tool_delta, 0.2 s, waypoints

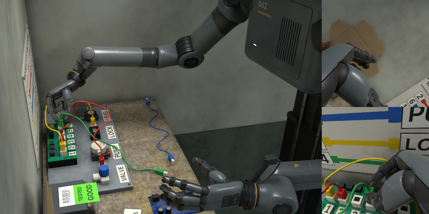R -318 681 1133, 13 75 -65, -98 0 -20, 0, tips 19 34 123, 24 58 124, 6 44 66, -13 40 59. L 61 570 719, -78 -8 62, 62 4 78, 96, tips 17 13 122, 29 -106 123, 6 -107 125, -18 -107 121. Base. Camera 788, 1 49 87, 100 -2 0

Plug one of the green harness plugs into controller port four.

R499500501499501506500t506528488i498474486m500500501r500500500 L500500500 B500500500
